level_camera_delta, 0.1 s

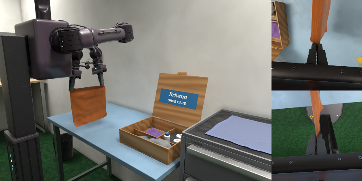R -387 232 1128, -18 98 -6, 71 9 -69, 2. L -233 230 1299, 19 97 -18, -70 26 67, 2. Base. Camera 523, 0 21 98, 100 0 0

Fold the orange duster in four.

R500500500500500500499 L500500500500500500498 B500500500
